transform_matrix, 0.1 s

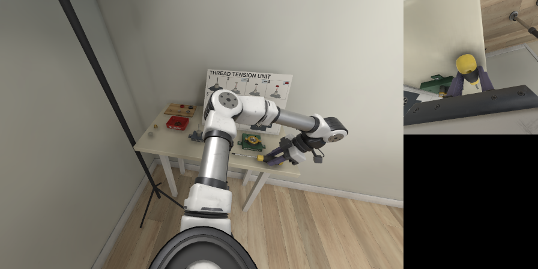R 622 -287 23, 12 52 -85, -97 23 0, 33. Base. Head 1 42. Camera 254 2 495, 74 2 -67, 2 -100 0
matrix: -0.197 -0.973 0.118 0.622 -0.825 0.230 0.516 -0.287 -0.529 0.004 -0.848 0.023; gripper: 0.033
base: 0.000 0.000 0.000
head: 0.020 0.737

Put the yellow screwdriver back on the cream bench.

matrix: -0.195 -0.974 0.119 0.622 -0.826 0.229 0.515 -0.287 -0.529 0.002 -0.849 0.019; gripper: 0.044
